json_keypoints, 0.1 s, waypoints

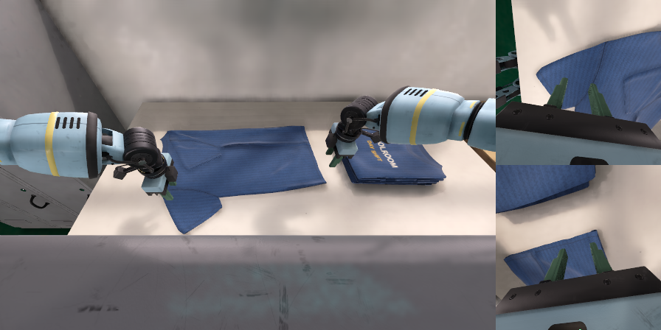R 531 -299 908, 8 0 -100, -100 1 -8, 44. L 402 245 905, 6 0 -100, 100 1 6, 40. Base. Head 0 52. Camera 90 0 1433, 62 0 -79, 0 -100 0
{"right": {"points": [521.5, -298.0, 1027.6, 562.7, -298.9, 910.5, 499.2, -298.3, 905.5]}, "left": {"points": [395.1, 245.1, 1024.3, 432.2, 245.3, 906.2, 371.9, 244.7, 902.8]}, "base": [0.0, 0.0, 0.000], "head": [0.000, 0.908]}

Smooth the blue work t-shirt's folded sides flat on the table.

{"right": {"points": [503.2, -294.0, 1022.5, 545.7, -294.7, 905.8, 482.2, -294.1, 900.1]}, "left": {"points": [359.2, 232.0, 1018.4, 394.5, 232.1, 899.7, 334.1, 231.6, 897.2]}, "base": [0.6, 0.2, 0.000], "head": [-0.011, 0.910]}
